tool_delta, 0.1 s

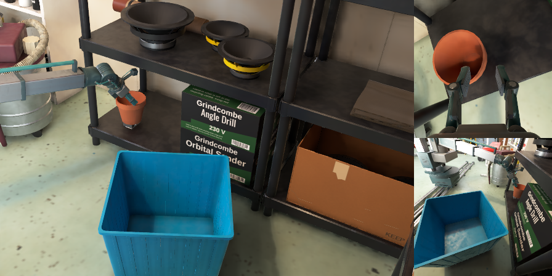R -274 1067 1785, 35 78 52, 65 21 -74, 43. Base. Camera 1264, 3 58 82, 100 -6 0

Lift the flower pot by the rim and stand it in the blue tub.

R502499512500500500500
